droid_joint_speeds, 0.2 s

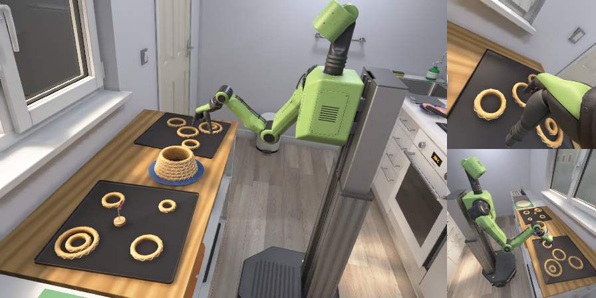R joints 22 14 108 -95 22, 565 -263 94, 2 1 -100, 92 -39 2, 69, tips 15 -10 124, 15 103 124, 6 44 74, -10 40 66. Torso joints 721. Base. Camera 209 1074 758, 15 -86 -49, -97 -21 7

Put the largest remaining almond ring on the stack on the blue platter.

[-0.08, 0.40, -0.24, 0.09, 0.65, 0.29, 0.000, 0.000, 0.000, 0.000, 0.000, 0.000, 0.000, 0.000, 0.000, 0.000, 0.000, 0.000, 0.000, 0.000, 0.000, 0.00]
